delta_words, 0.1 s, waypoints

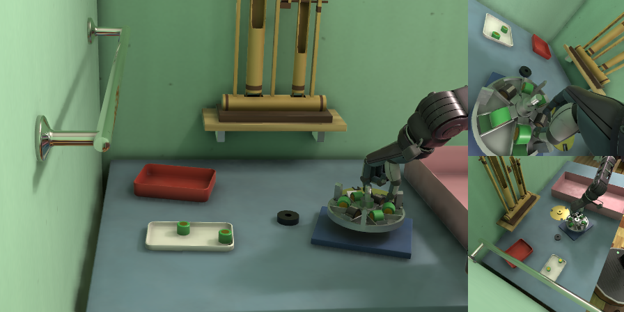R 282 508 1149, 3 100 3, -71 0 70, 14, tips 13 20 105, 12 58 105, 6 37 63, -8 34 56, -18 33 50. Base. Camera 1373, 1 36 93, 100 -4 0

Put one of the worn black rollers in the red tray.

R right 0 ccw 1 close 11t499508500i501495500m499500500r500500500l500500500 B500500500
